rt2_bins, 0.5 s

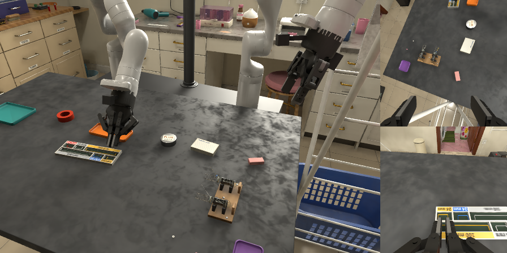R 595 63 52, 69 13 -71, 19 -98 0, 6. L 454 515 242, 30 -26 -92, -91 -37 -19, 85. Camera 1084 545 536, -75 -35 -56, -43 90 1

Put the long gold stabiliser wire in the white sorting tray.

0 78 118 173 128 129 127 55 128 128 128 128 128 128 0
